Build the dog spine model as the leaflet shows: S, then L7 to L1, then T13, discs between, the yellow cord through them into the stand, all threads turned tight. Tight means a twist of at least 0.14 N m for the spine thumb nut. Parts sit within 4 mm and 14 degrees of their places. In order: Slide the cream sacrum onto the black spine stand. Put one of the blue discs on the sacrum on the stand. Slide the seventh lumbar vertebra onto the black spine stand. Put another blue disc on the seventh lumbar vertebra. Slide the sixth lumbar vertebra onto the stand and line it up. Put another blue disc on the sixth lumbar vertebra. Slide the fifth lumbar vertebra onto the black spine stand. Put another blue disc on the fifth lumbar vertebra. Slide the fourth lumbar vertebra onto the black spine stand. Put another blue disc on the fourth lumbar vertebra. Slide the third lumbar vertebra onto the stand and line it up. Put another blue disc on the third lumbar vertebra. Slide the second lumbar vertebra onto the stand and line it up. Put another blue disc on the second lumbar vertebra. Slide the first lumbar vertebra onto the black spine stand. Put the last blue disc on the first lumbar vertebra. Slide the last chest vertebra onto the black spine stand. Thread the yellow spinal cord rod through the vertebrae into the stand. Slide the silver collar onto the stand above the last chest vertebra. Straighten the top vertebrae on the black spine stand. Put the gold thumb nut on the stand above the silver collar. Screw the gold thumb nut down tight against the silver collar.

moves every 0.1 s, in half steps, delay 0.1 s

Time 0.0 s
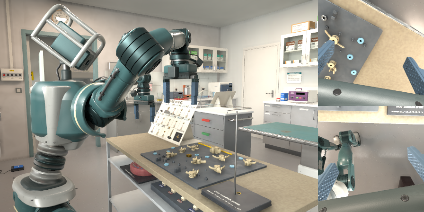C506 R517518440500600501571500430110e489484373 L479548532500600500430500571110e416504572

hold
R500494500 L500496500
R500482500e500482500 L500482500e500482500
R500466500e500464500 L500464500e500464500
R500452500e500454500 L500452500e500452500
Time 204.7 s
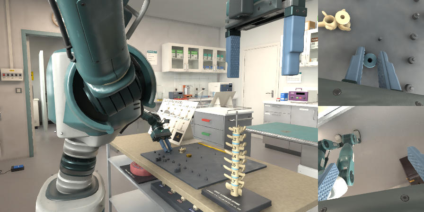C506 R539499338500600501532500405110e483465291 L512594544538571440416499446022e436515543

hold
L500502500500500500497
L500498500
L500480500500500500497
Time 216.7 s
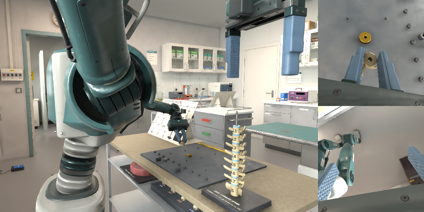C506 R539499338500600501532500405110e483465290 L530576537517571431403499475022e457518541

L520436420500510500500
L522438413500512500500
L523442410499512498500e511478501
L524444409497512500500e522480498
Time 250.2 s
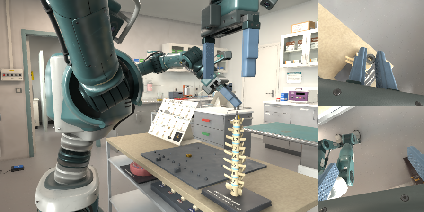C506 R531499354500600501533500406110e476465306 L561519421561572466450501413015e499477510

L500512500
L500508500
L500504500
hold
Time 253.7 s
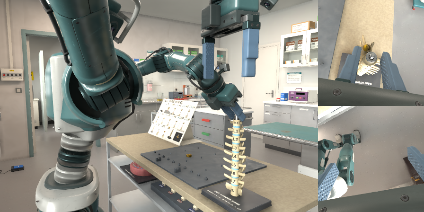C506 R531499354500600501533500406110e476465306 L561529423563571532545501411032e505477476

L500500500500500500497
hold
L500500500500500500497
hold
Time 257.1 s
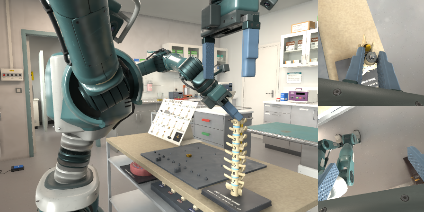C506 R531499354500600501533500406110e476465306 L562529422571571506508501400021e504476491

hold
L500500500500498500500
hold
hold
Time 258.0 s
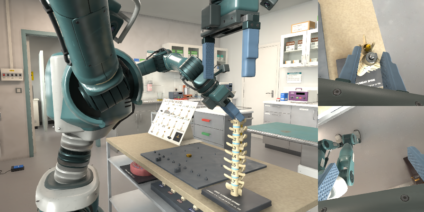C506 R531499354500600501533500406110e476465306 L562529422570571510514501401032e504476488

L472476497
L453464505500502503514
L438464524499504506500
L433476551499506511500
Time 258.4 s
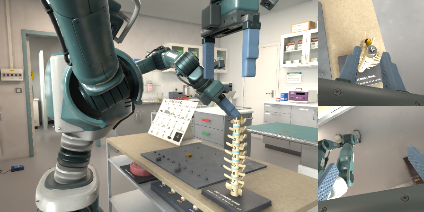C506 R531499354500600501533501406110e476465306 L556525422570571510513501401032e503473490

L439494577500508516500
L444510593499510518500e464498606
L445516598498510520500
L448520598499510521500
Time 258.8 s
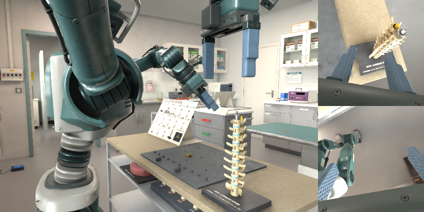C506 R531499354500600501533501406110e476465306 L543523437563577505507501400046e497471508

L454526599499510521500
L465536600499510521500
L478544600502510522500
L489554598502512522500e441542573
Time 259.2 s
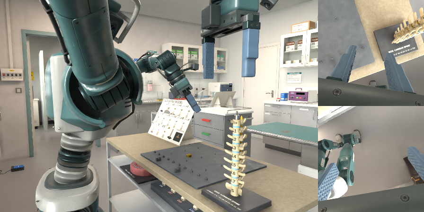C506 R531499354500600501533501406110e476465306 L534528457552586500499500400046e486476530

L500562592501510520500e445542562
L504566592501510520500e449544551
L507566589502510519500e456542541
L509568591502510519500e461536531
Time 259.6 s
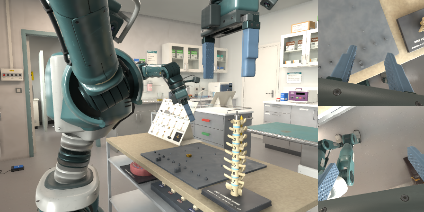C506 R531498354500600501533501406110e476465306 L533539475540592497492500400046e474486544

L507566589502510519500e466532525
L507566592504510517500
L506566590504510517500
L507568589505510519500
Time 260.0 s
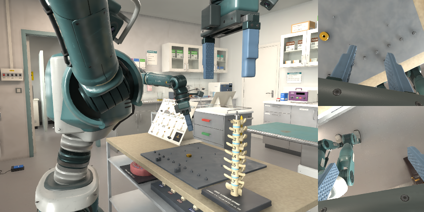C506 R531499354500600501533501406110e476465306 L534555496524597496484500401046e467493550

L506568587505510519500
L507568582504510517500
L506566575504510515500
L504568563506510513500
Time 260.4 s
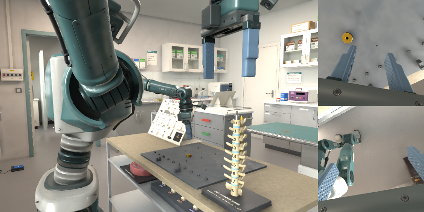C506 R531499354500600501533500406110e476465306 L536569515510599497476500403046e465500552

L503570552504508512500
L503566536503506510500
L502556519503504507500e517518489
L501540507e514512492
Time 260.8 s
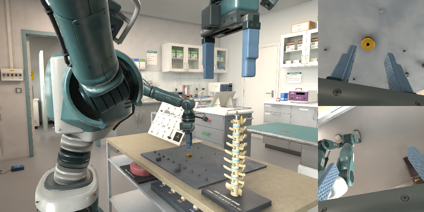C506 R531499354500600501533500406110e476465306 L537584526501600499470500404046e468506550

L501518502e503502497
hold
hold
hold
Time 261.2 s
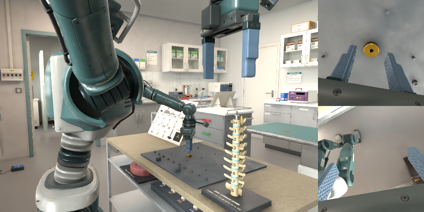C506 R531499354500600501533500406110e476465306 L537589527499600500469500405046e470507549

L499514498500500500495
L499526498
L499530498500500500495
L500522500
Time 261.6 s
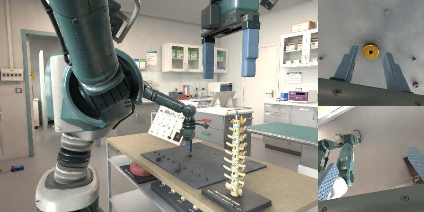C506 R531499354500600501533500406110e476465306 L537591526499600500469500405041e471508548

L500512500
L500504500
hold
L500500500500500500495
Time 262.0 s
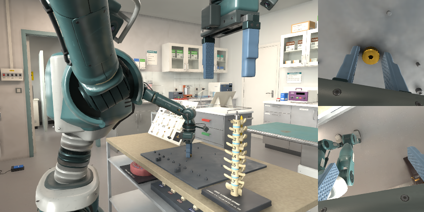C506 R531499354500600501533500406110e476465306 L537595526499600500470500405037e471510548

hold
L500500500500500500495
hold
L500500500500500500495
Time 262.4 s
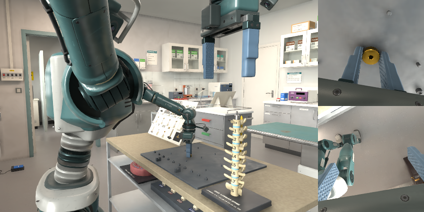C506 R531499354500600501533500406110e476465306 L536595526499600500470500405027e471510548

hold
L500500500500500500495
hold
L500496500
L500476500
L500454497
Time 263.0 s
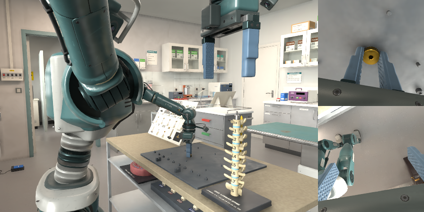C506 R531499354500600501533500406110e476465306 L536594526499600500469500405024e471510548

L503434485500496500500
L506422469498492501500
L510422451500486503500
L512428439501482502500
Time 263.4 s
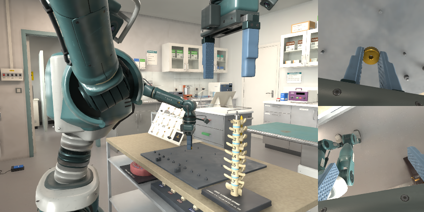C506 R531499354500600501533500406110e476465306 L537582523500600500472500404024e470504549

L514434428500480500500
L516436421500478500500e532466477
L515440419500476500500e537464470
L515440416500476500500
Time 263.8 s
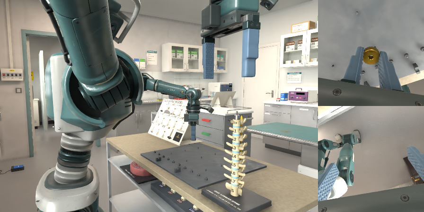C506 R531499354500600501533500406110e476465306 L540567509499600501486501401024e476498545

L515442416498476501500
L518440417498476501500
L518442417500476500500
L516442415500476500500
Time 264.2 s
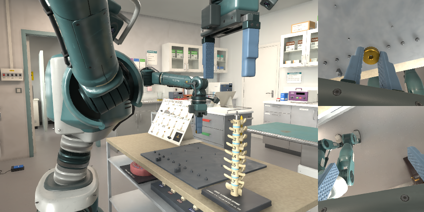C506 R531498354500600501533500406110e476465306 L543556493499600501502501400024e484491537

L514442415500476500500
L515440416500476500500
L515440416500476500500
L515442416499476498500
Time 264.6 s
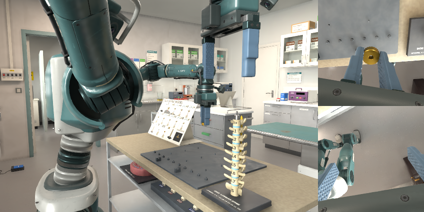C506 R531499354500600501533500406110e476465306 L546542473499600501522501403024e493485526

L515442413499476498500
L515442413500474500500
L517444412500474500500
L517448412500476500500
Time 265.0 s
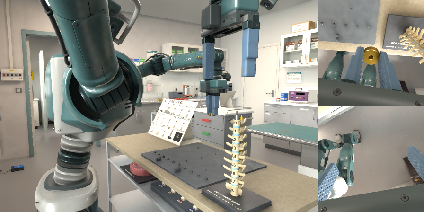C506 R531499354500600501533500406110e476465306 L549531458499600501537501407024e499478511

L517454409500476500500
L519464408500476500500
L520480407499476498500
L521494408499476498500
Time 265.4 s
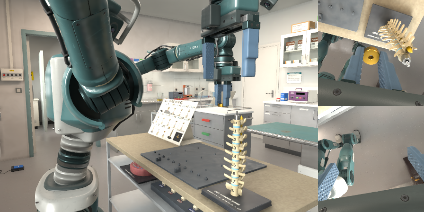C506 R531499354500600501533500406110e476465306 L553521439499600501554502416024e503474491

L517502425499482498500
L512504447500488500500
L507502474
hold
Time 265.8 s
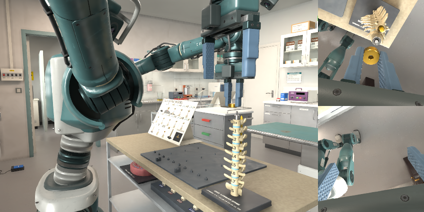C506 R531499354500600501533500406110e476465306 L556520421499600501566501425024e503476472

hold
hold
L509502508
L515504516
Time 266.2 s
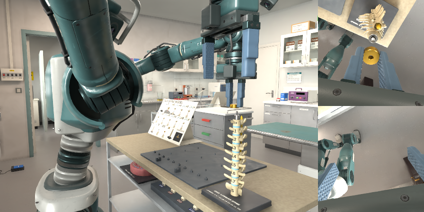C506 R531499354500600501533500406110e476465306 L557520419499600501567501426024e503476470

L515508516
L510512510
L505514503502500499500
L501512502
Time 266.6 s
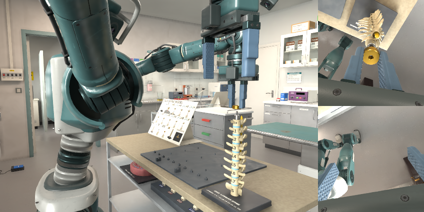C506 R531499354500600501533500406110e476465306 L559521422499600501567501426024e504478470

L500510500
L500510500
hold
L500502500
